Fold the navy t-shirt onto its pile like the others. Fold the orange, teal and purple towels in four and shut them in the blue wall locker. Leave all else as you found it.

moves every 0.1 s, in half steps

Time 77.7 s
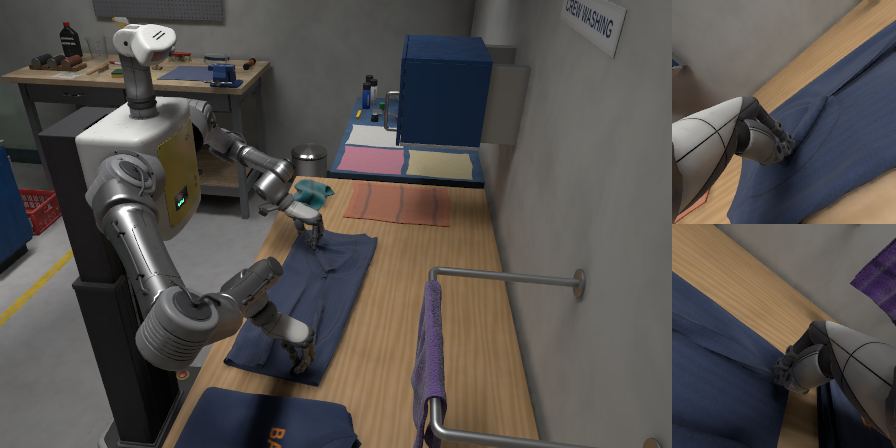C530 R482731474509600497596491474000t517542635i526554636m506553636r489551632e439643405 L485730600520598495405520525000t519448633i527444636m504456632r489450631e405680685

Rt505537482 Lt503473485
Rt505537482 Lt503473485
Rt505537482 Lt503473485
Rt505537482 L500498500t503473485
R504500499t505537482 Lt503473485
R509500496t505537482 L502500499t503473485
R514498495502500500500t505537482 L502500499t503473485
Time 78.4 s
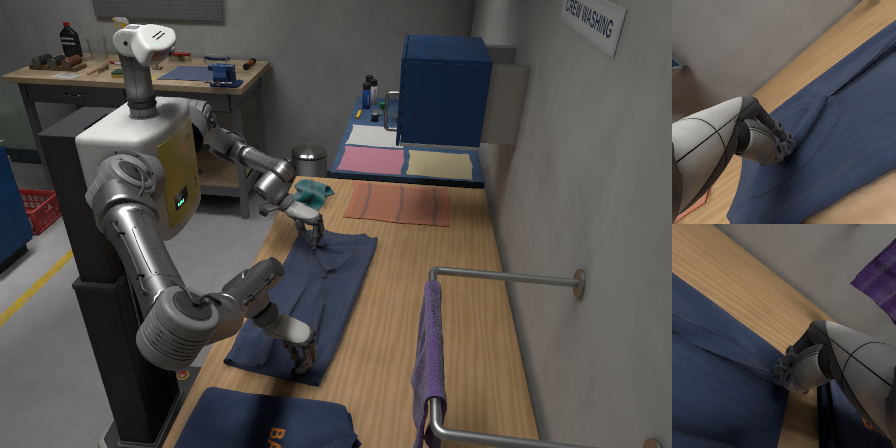C530 R483731474509600497596491474000t517542635i526554636m506553636r489551632e439643405 L485730600520598495405521525000t519449633i527444636m504456632r489450631e406680685

R514496495t505537482 L502498499t503473485
Rt505537482 Lt503473485
R500498498t505537482 Lt503473485
Rt505537482 Lt503473485
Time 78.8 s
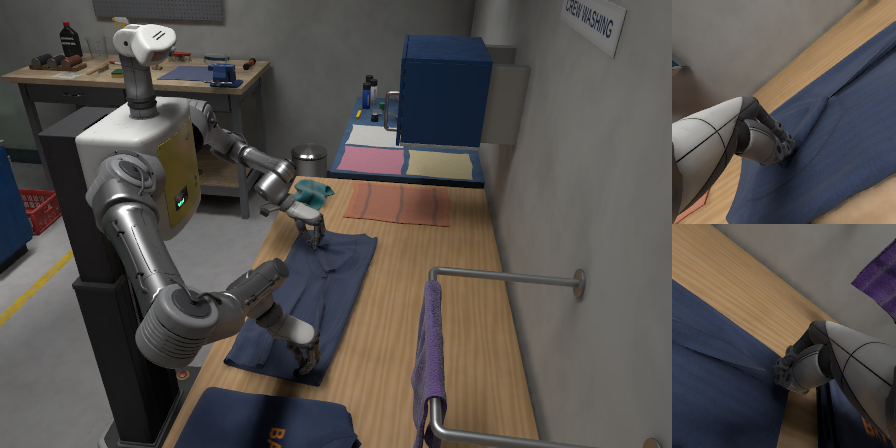C530 R485731473508600498596491474000t517542635i526554636m506553636r489551632e439642405 L486730600520598495405520525000t519449633i527444636m505456632r489450631e406681684

Rt505537482 Lt503473485
Rt505537482 Lt503473485
Rt505537482 Lt503473485
Rt505537482 Lt503473485
R498500500t505537482 Lt503473485
Rt505537482 Lt503473485
Rt505537482 Lt503473485
Rt505537482 Lt503473485
Rt505537482 Lt503473485
Rt505537482 Lt503473485
R496498501t504534484i495483492m500490494r500502500 Lt502476487i493520491m501501499r500497501
R494498500t501517492i498496497m501501497r499508500 L496498501t500493495i496508496m502489503r500490501
R492498500t499495498i500512501m501512500r499519500 L491496502t497514500i498491499m501480503r500485501
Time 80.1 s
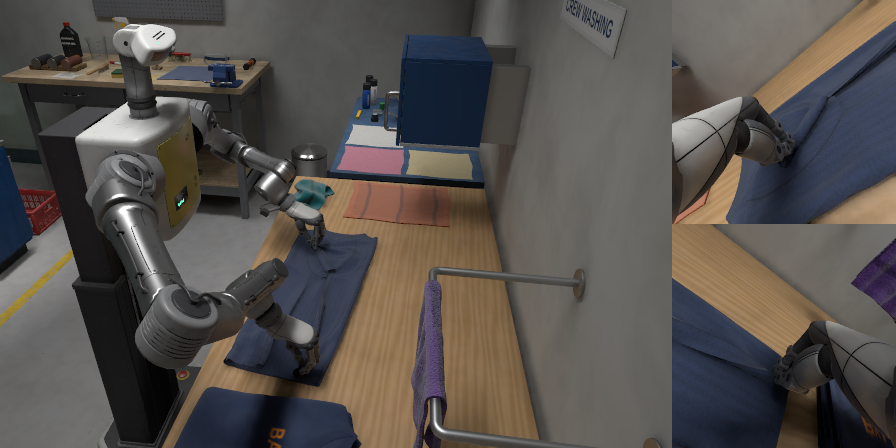C530 R485731473508600498596491474000t517543635i525555636m507554636r489554632e439642405 L486730600520598495405520525000t519448632i527443637m505454632r489446632e406681684

R491496502t498485500i500518500m500515500r500520500 L491496502t496522502i499489498m501472504r500483500
R491496502t497482500i499518499m499514499 L491496502t495528504i499487499m501473504r500489499
R491496502t498488501i500511499m499511499 L491496502t494534505m501475504r500491499
R492498500t499496500i500503500m500506500r500502500 L491496502t498512501i499494500m500493500
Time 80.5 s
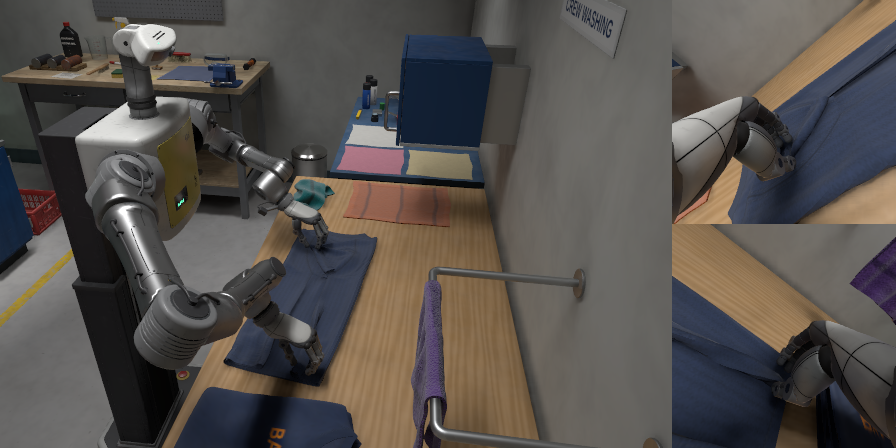C530 R483730474508600498596491474029t515527634i525574635m506571635r489573632e439642405 L484729600520598495405521525030t515473634i526428635m506425635r489429631e405680685

R491498502 L491496502t500501500i499498500m500501500
R491496502t500501500i500499500 L491496502t501495500m500503500
R491496502 L491496502
R493494502 L493494502
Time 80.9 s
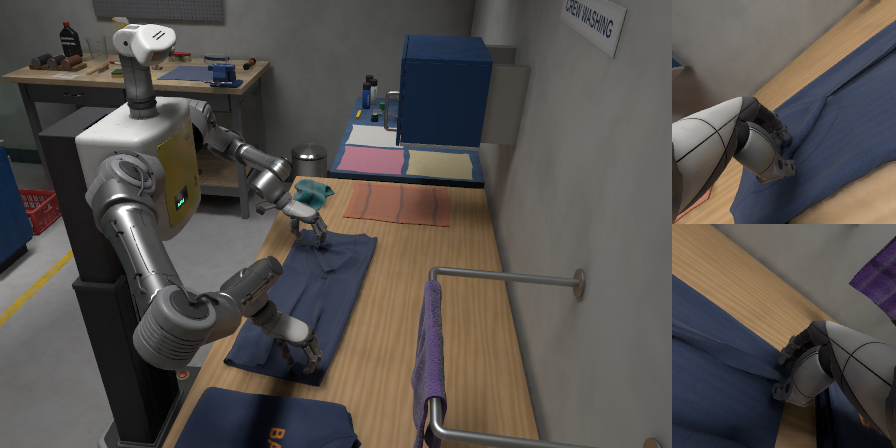C530 R482730474509600498596491474030t515527634i525574635m507574635r489574632e438642404 L483728601520598495405521525031t515473634i525426635m506426635r489426631e404679686

R493486502501500502500 L496488501500500502500
R493474504 L496476501500500506500
R490462506501500504500 L496462501503500511500
R488454507501500504500e509464498 L496454501503500513500
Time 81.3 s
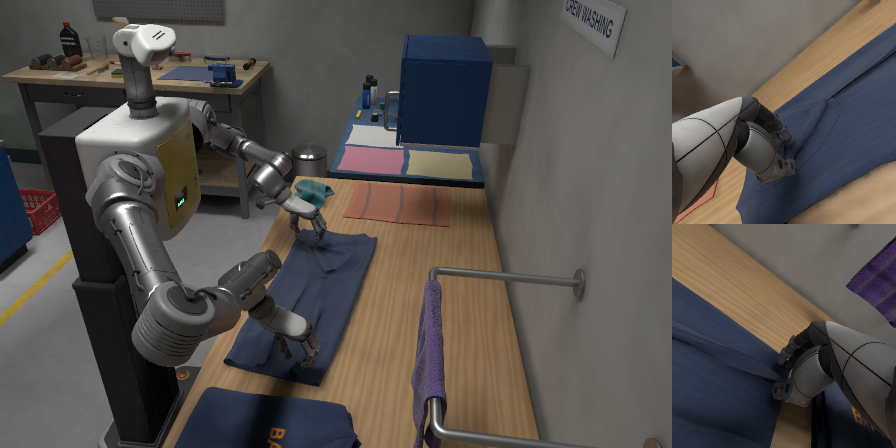C530 R480725475507600499596493474030t515527634i525574635m507574635r489574632e438639404 L482724601516599496405516525030t515473634i525426635m506426635r489426631e408676687

R488450507501500504500 L493452502504500516500
R487448509501500504500 L493452502504500516500
R488448507501500504500 L493450502505500514500e545478503
R488456505501500504500 L494456500503500513500e537484501
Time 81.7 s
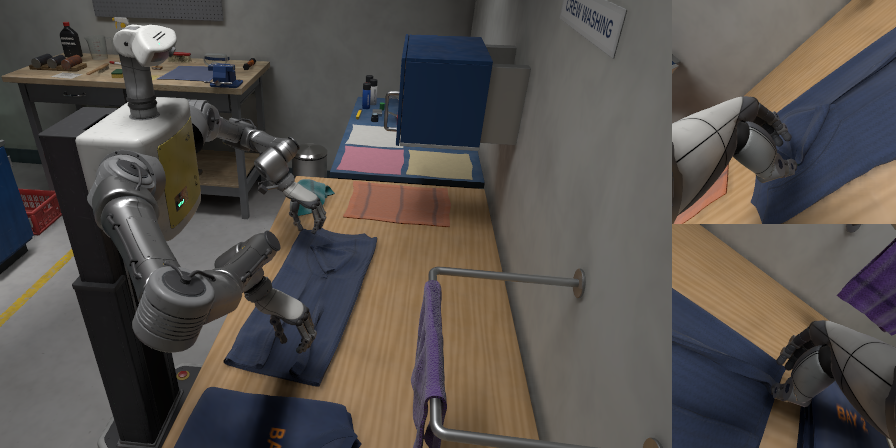C530 R478714477504600500596496474030t515527634i525574635m507574635r489574632e439631403 L480714602505600499404505526030t515473634i525426635m506426635r489426631e417670689

R490468506501500504500 L496468501502500509500
R495480503 L498482501500500506500
L498492500
L498496500
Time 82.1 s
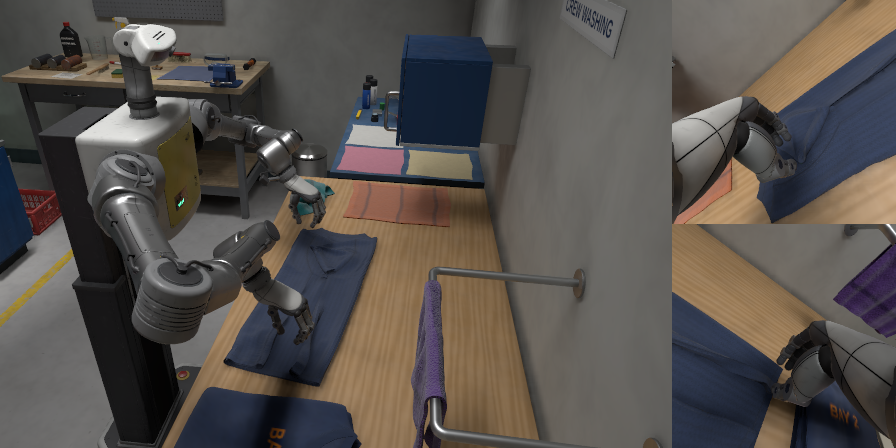C530 R477710477502600500596498474030t515527634i525574635m507574635r489574632e439628403 L480709602500600499403500526030t515473634i525426635m506426635r489426631e421668689

hold
hold
R498498501 B498503500
B491512500
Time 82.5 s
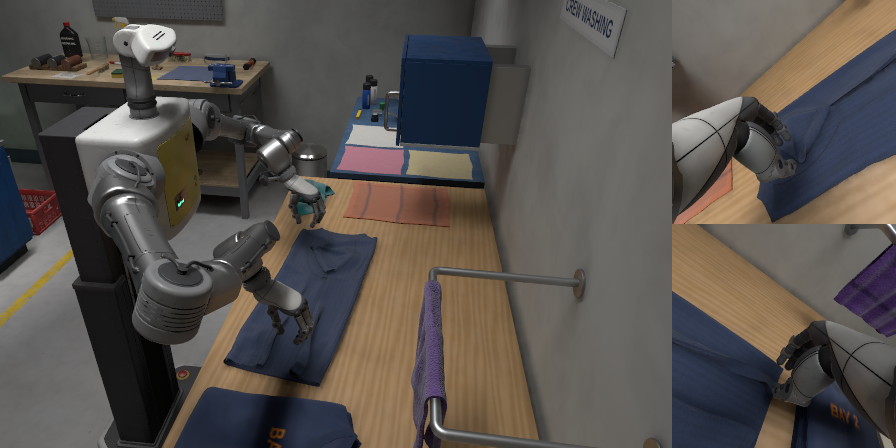C530 R476710478501600500597499474030t515527634i525574635m507574635r489574632e439628404 L479709602500600500403500526030t515473634i525426635m506426635r489426631e421668690

B482525501
B475536501
B472541502
B473538502
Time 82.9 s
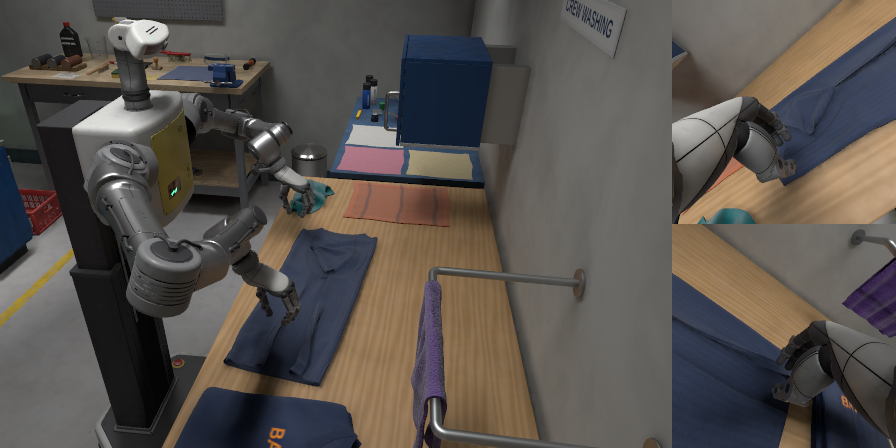C530 R467709496502600500597498474030t515527634i525574635m507574635r489574632e432628419 L469709620500600499403500525030t515473634i525426635m506426635r489426631e412668705

B480528501
B490515500
R504506484
hold
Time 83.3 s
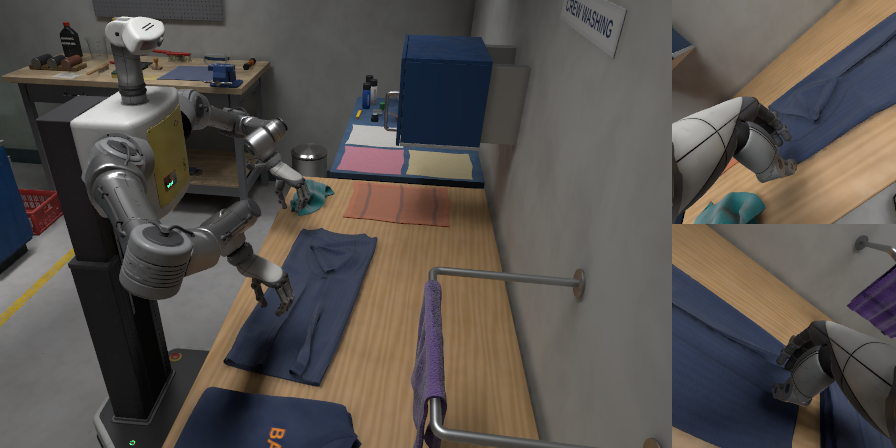C530 R464710501502600500597498474030t515527634i525574635m507574635r489574632e427628427 L467709625500600499403500525030t515473634i525426635m506426635r489426631e408669712

hold
hold
hold
hold
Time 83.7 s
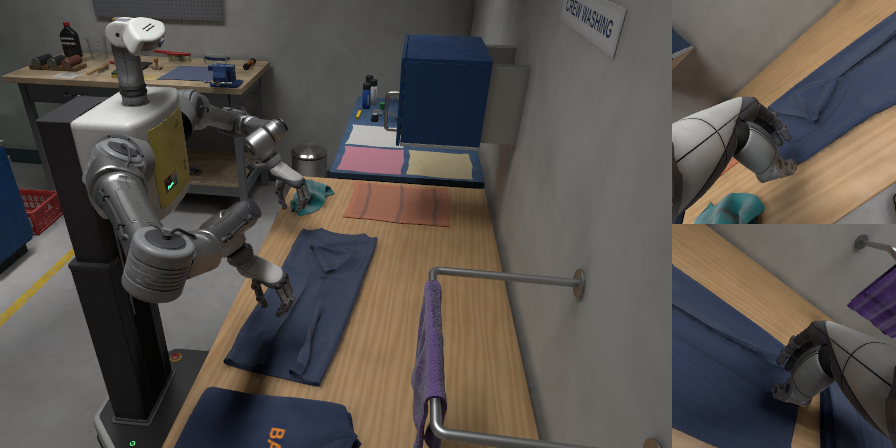C530 R464710501502600500597498474030t515527634i525574635m507574635r489574632e428628427 L466709626500600499403500525030t515473634i525426635m506426635r489426631e407668713

hold
hold
hold
R500498502m500499500r500499500 L503498497500502500500
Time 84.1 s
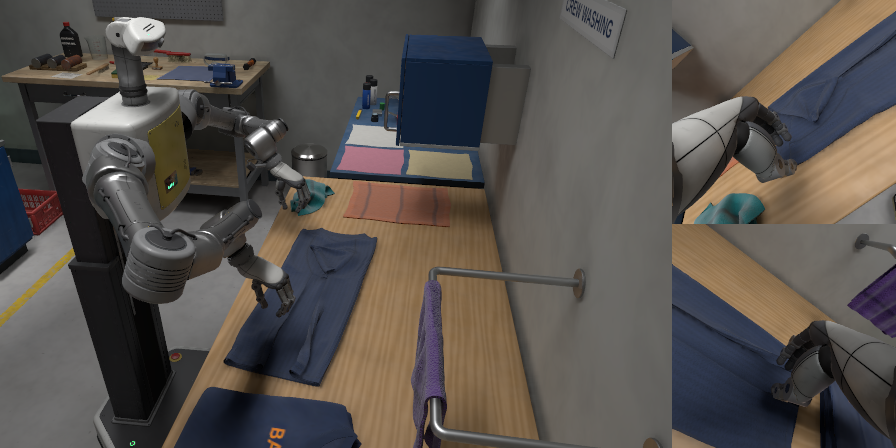C530 R464710501502600500597499474030t515527634i525574635m507574635r489574632e428628427 L467709625500600499403500525030t515473634i525426635m506426635r489426631e408668713

R501498504500502500500t501504500i500496500m500496500r500495500 L510498492500504500500
R507500506500504500500t501505500m500495500 L524500487500508500500
R511502507500506500500t500502500i500498500m500499500 L534500480500514500500
R514502510500508500500t500506498i500497499m500498499 L541502475500516500500
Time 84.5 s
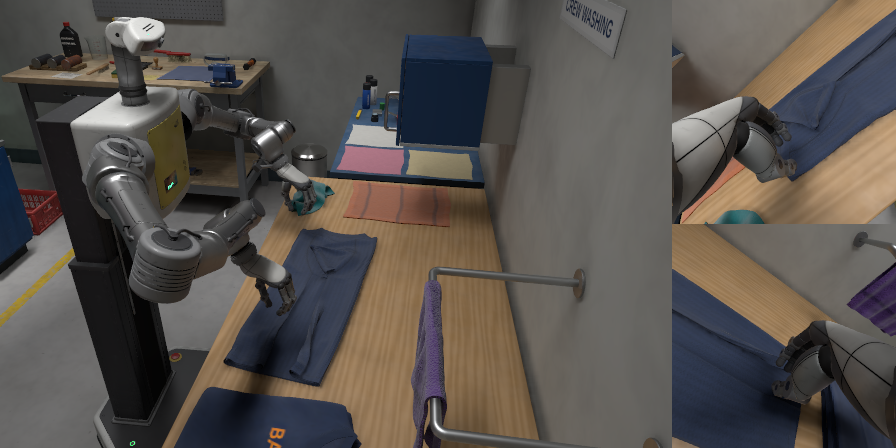C530 R466710502501600500596499471023t515531634i525570635m507571635r489569632e430629428 L473709622500600500405500533030t515473634i525426635m506426635r489426631e413669711

R514504512500508500500t500500501i500499500m500499500 L546504472500518498500
R514506512500508500500t500502500i500499500 L546506474500518498500
R514508512500508500500t500507498i499496499m500497499 L543506476498518500500e535514476
R512508511500508500500t500499500i500499500m500499500 L539508477498518500500
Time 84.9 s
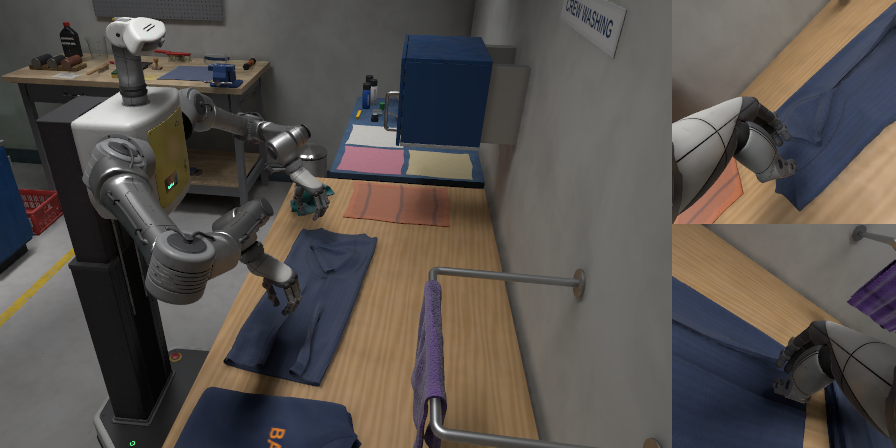C530 R470712505501600500594499465014t516537633i524567634m506568635r489569632e434632432 L483711616500600500411500545030t515473634i525426635m506426635r489426631e421671706

R510510509500508500500t500498500 L539510477500520498500
R510512509500508500500 L536512478500520498500
R511514507500508500500 L532512481500518500500
R509516506500508500500 L529514483498518500500e530492489
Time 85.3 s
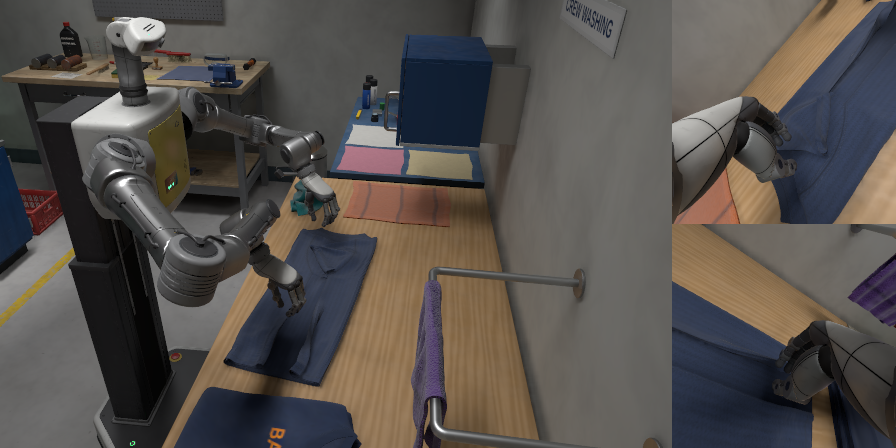C530 R472715507501600500591499459019t516533634i525568635m507568635r489569632e438636435 L491714612500600500418500558030t515473634i525426635m506426635r489426631e428672703

R507516506500508500500 L525516484498518500500e532478496
R505516505500508500500t500500501 L522516487500518500500e533470498
R505518505500508500500 L519516488500518500500e532470498
R503520503500508500500 L515518491500518498500e529468499
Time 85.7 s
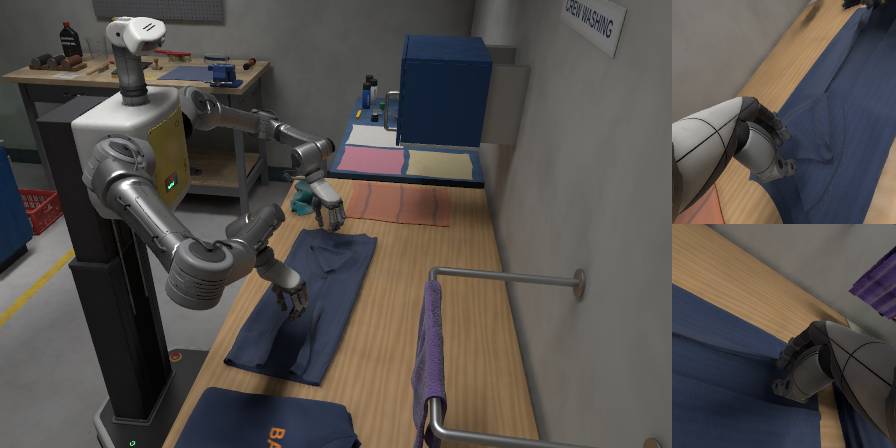C530 R474719508500600500589500454019t516533634i525568635m507568635r489569632e440640437 L496718609500600500427499568030t515473634i525426635m506426635r489426631e435667702

R501520502500508500500 L510518492499518498500e532456502
R501520502500508500500 L506518491498520500500e546426505
R500520502500508500500 L503520495500520500500e565394498
R500522500500508500500 L502524499500518500500e568380490
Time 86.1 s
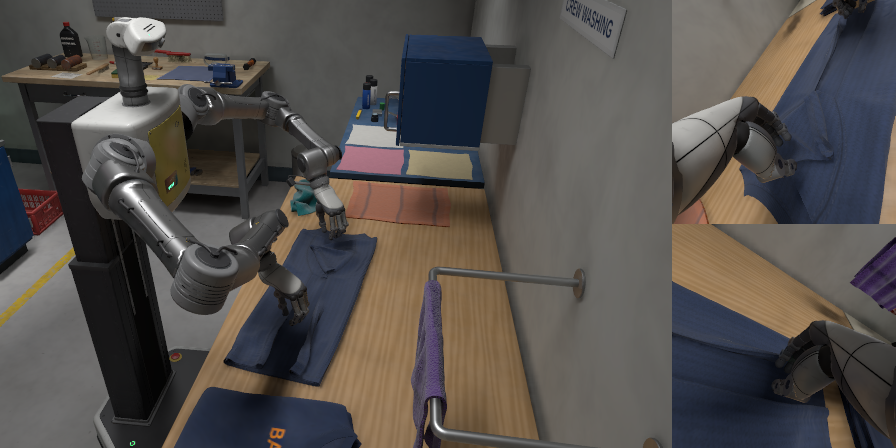C530 R475724508500600500586500449019t516533635i525568635m507568635r489569632e442645440 L497723608500600501438500578030t515473634i525426635m506426635r489426631e445651702

R499528498500508498500 L500526500500516502500e573380473
R498534500500508498500 L498532500500514502500e578390453
R498536500500508500500 L498536501500514500500e580396437
R498536500500508500500 L496536501500514500500
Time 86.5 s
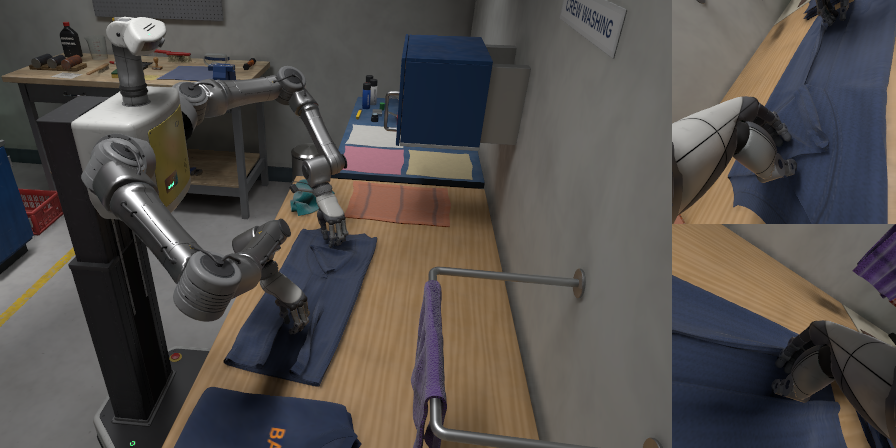C530 R475731508500600500583500444019t516533635i525568635m507568635r489569632e442650442 L498730608501600500447500585030t515473634i525426635m506426635r489426631e460628694

R496532499500506500500e502516507 L495532503500512500500e570428417
R496524499e500518506 L495524503e558446424
R498512500500502500500 L495512503502504500500e539462442
R498506501 L492506500e523486465
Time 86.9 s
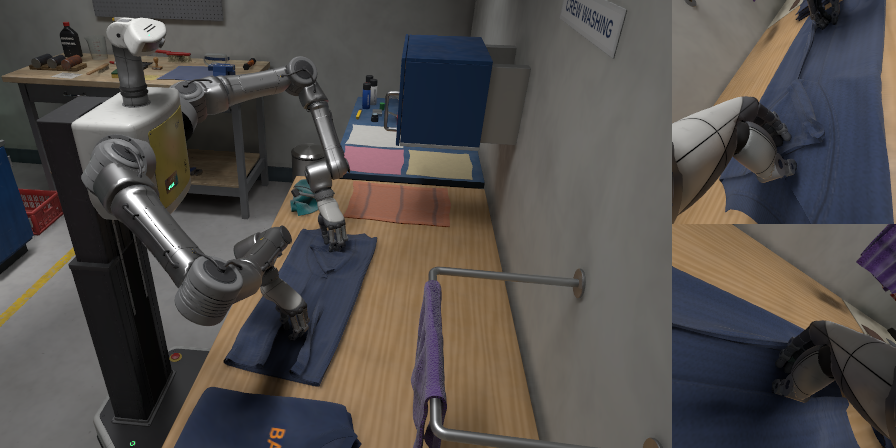C530 R475735508500600500581500441019t516533635i525568635m507568635r489569632e442654443 L498734608501600500451501587030t515472634i525426635m506426635r489426631e470616681

Le514492479
Ri500501500m500501500
Lm500501500
Rt500499499
Ri500501501
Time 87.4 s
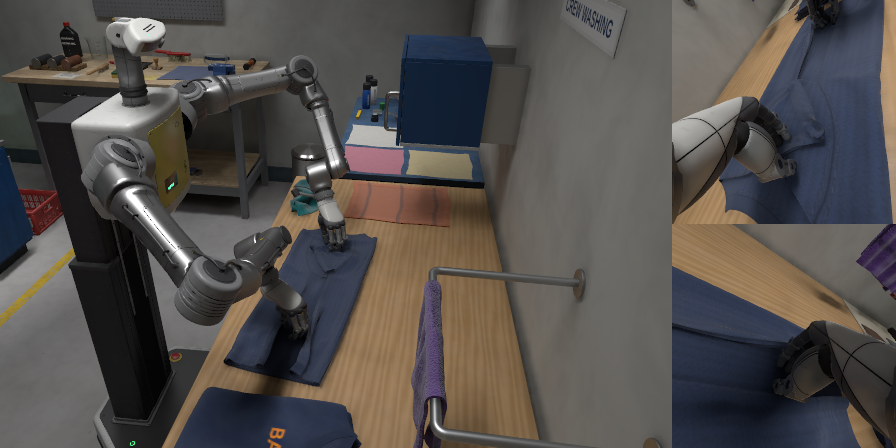C530 R475735508500600500581500441019t516533634i525568635m507569635r489569632e442654443 L498735608500600500451500587030t515472634i525426635m506426635r489426631e471615679

R504502501500498498500t500498500 L491504502500498500500i501500500
R510502500500496498500t500499500r500499500 L487504503500496500500
R522502501500490500500t500505500i500499500m500499500r500496500 L480504507500490502500m500500501e477528535
R532502502500484500500t501509498i500498499m500498500r500495500 L474504512501486502500e465544549
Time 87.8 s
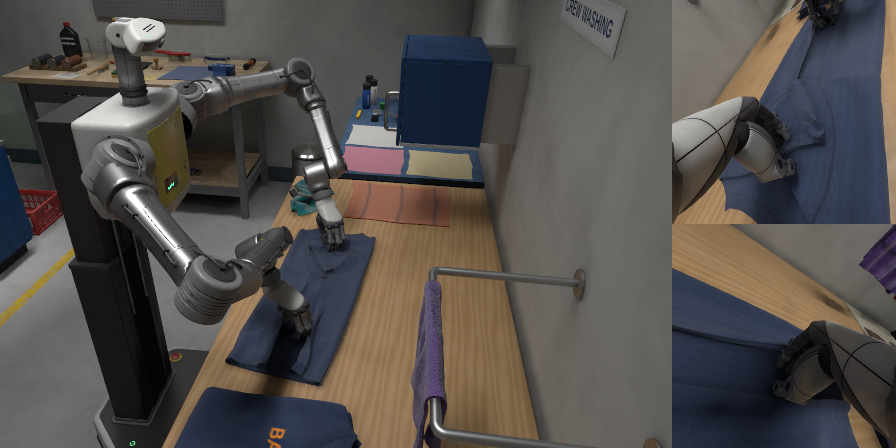C530 R477735508500600500583500444019t516532634i524567635m506568635r489568632e442653443 L496735609500600499448501586030t515472634i525426635m506426635r489426631e468619685

R542502504500480500500t501508498e502492499 L471504515502482500500e450556560
R548502506500480500500t500504499r500497500e510486502 L467504516502480500500i500501500m500501500e446558559
R550500506500478500500t499500501i500502501 L467504515502478500500
R550500506500478498500t499498501m500502501 L468504513500478500500
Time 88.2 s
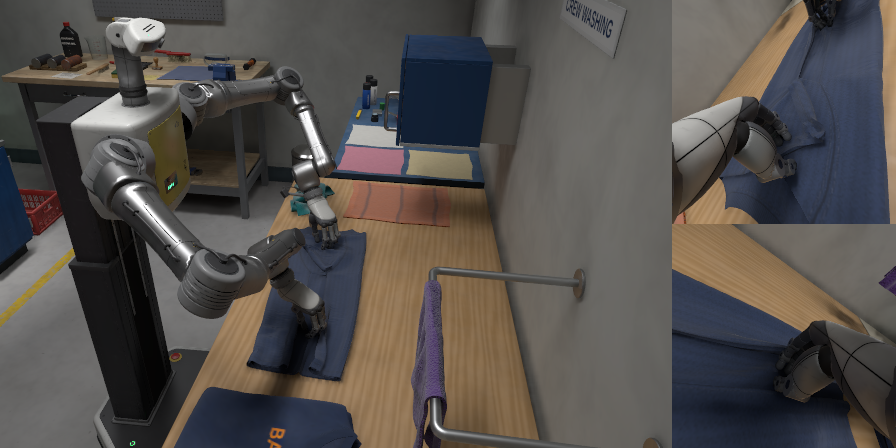C530 R487736510500600500590500457010t517538633i524564634m506565634r489563632e444649443 L490735612500600500437500577030t515472634i525426635m507426636r489426631e457630697

R550500506500478498500 L465504510500476500500m500501500
R550502506500478500500m500500501r500499500 L464504505502476500500
R552502507500476500500 L465502501502478500500
R550502506500478498500t500500501 L468504498502478500500i499500500
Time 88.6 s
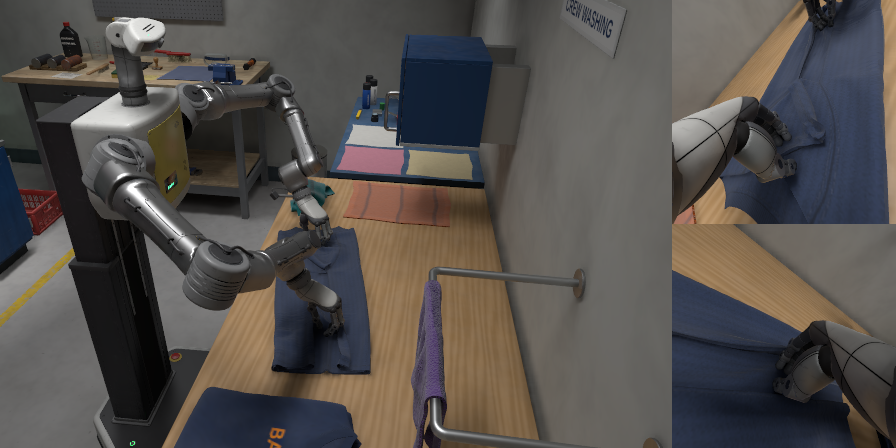C530 R497736511499600499596500473013t516536634i524565635m506565635r489562632e446646445 L484735613500600499425501566030t515472634i525427635m507426635r489426631e450638702

R549502508500478498500m500501500 L467504494502478500500
R548502508500478498500r500499500 L465502491502478500500
R548502506500478498500 L466504487502478500500
R546502505500478498500i501500500r500499500 L469504484500480500500
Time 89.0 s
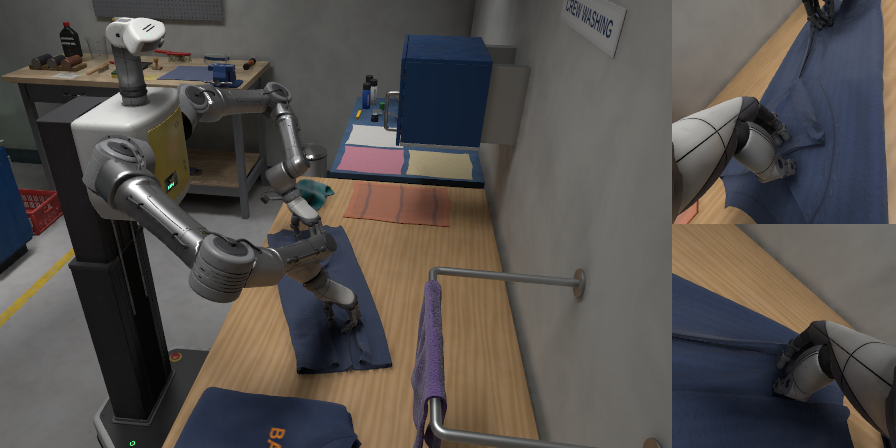C530 R508735513500600499599500489015t516534635i524566635m506565635r489561632e449643446 L477735611500600500415500553030t515472634i524427635m506427635r489426631e447645703

R528502503r500499500 L480502489500486500500i501500500
hold
R500502498500498498500
hold
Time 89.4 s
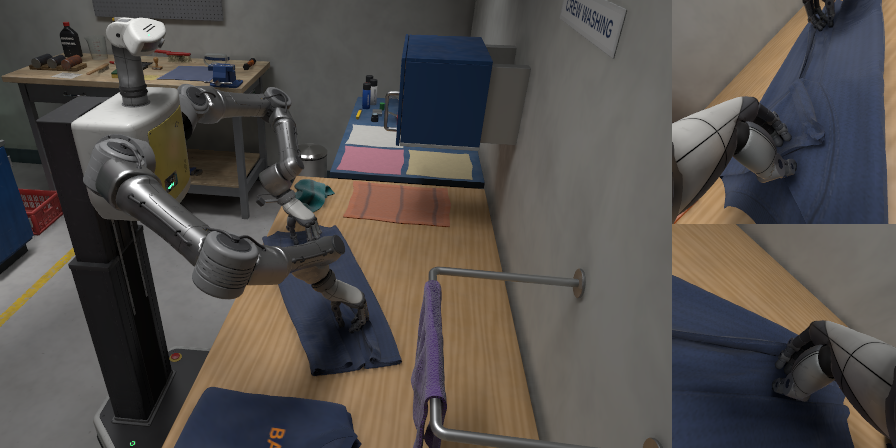C530 R512735514500600500600500495015t516534635i525565635m506565635r489560632e450642447 L475735609501600499412501547029t515472634i525427635m506427635r489426631e446648702

hold
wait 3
R499498498t500504499m500499501 Li500499501
R498490500t501508498i499497500m500498500
R500474500t501509497i499496499 Lm500499500
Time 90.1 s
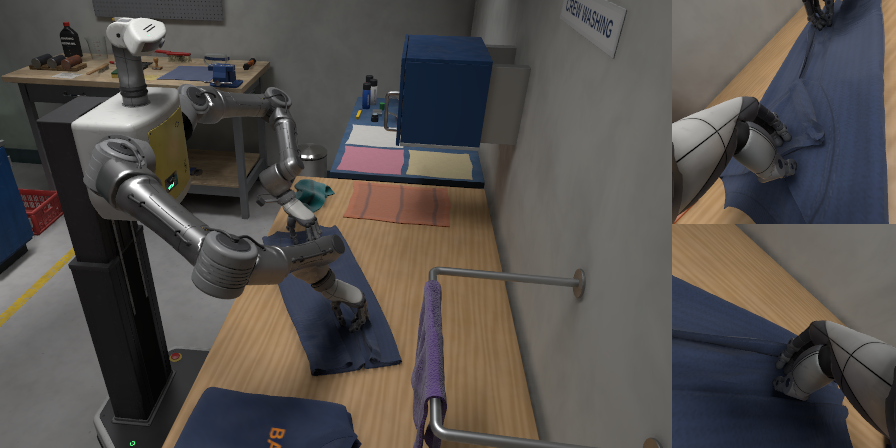C530 R512734514500600500600500495009t517539634i525564635m506564635r489560632e450642447 L475735609501600499412501548029t515472634i525427636m506427635r489426631e446648702

R500462500t500506498m500498499r500499500
R500458500t499496501i501502501m500501500r500505500 Li500498500
R500464500
R506476501500494500500 Li501498500
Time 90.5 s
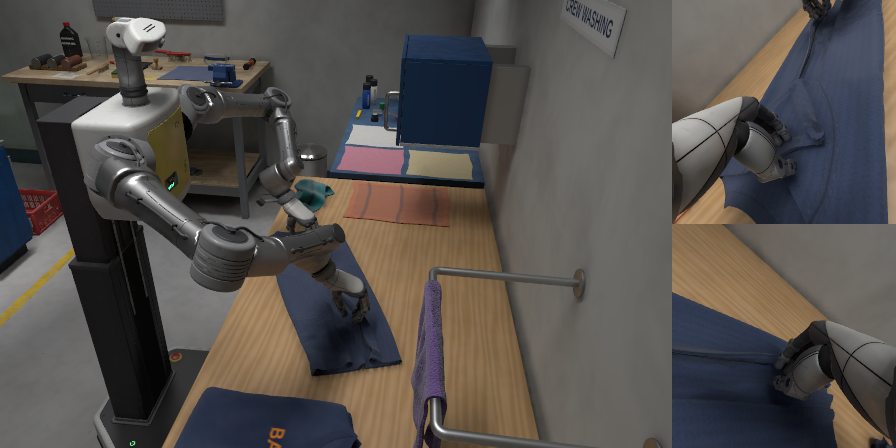C530 R512726514501600500600499495010t516538634i525564635m506564635r489565632e450637446 L475735609501600499412501548030t515472634i525427636m506426635r489426631e446648702

R513490505500486500500
R526496513500480500500
R538496522500478500500
R545496528500478500500 Li500498500
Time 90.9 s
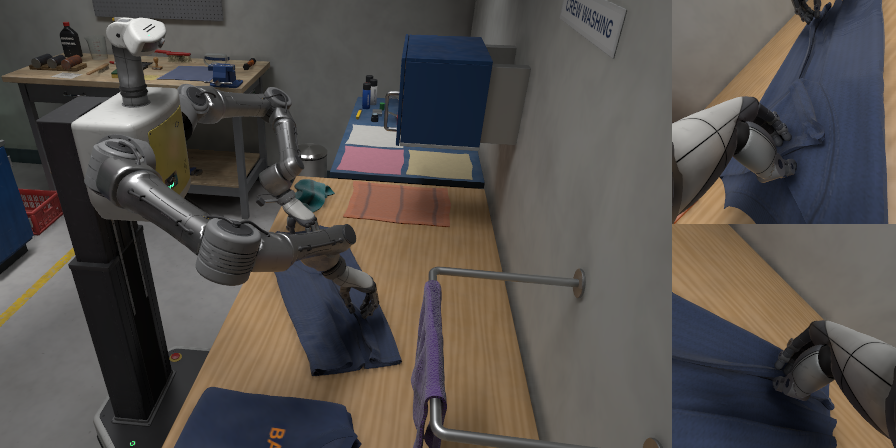C530 R519726517500600499600500510011t516537634i525565636m506565635r489565632e452635448 L475735609501600500412501548030t515472634i525427635m506426635r489426631e446648702

R548498529502478500500 Lm500500501
R547498528502476500500
R539498524500476500500
R527498517500480498500
